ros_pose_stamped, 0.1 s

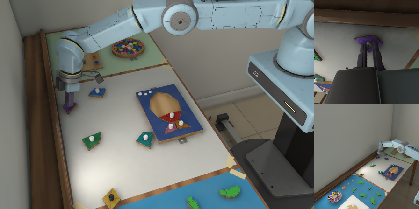R 798 -176 29, 23 7 -97, 26 -97 -1, 12. Base. Camera 774 637 690, -24 -71 -67, -94 33 -1
pose: {position: {x: 0.7983, y: -0.1757, z: 0.0286}, orientation: {x: -0.984, y: -0.128, z: -0.120, w: 0.022}}
gripper: {position: 0.0120}
base: {forward: 0.0000, left: 0.0000, turn_left: 0.000}

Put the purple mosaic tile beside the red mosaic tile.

pose: {position: {x: 0.7964, y: -0.1750, z: 0.0436}, orientation: {x: -0.985, y: -0.124, z: -0.120, w: 0.021}}
gripper: {position: 0.0091}
